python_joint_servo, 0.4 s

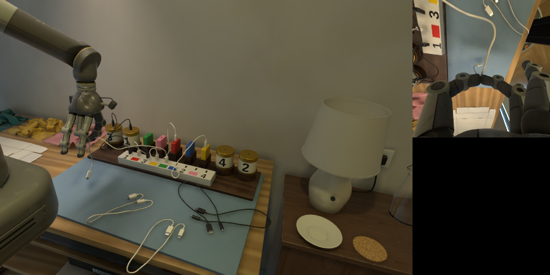R joints -66 60 -59 102 -100 -74 -4, 534 227 202, -11 0 -99, -99 -13 11, 0, tips 0 -12 159, 30 95 176, 0 7 160, -30 95 176. Torso joints 974. Base. Camera -74 -423 627, 84 30 -45, 36 -93 4
arm.servo_j([-1.157, 1.051, -1.027, 1.776, -1.737, -1.297, -0.077])
arm.gripper.move(0.000)
arm.move_thumb(0.000, -0.012, 0.159)
arm.move_index(0.030, 0.095, 0.176)
arm.move_middle(0.000, 0.007, 0.160)
arm.move_ring(-0.030, 0.095, 0.176)
torso.move(0.974)
base.move(0.000, 0.000, 0.000)

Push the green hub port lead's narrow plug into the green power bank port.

arm.servo_j([-1.142, 1.140, -0.978, 1.737, -1.719, -1.273, -0.227])
arm.move_thumb(0.000, 0.001, 0.150)
arm.move_middle(0.000, -0.013, 0.147)
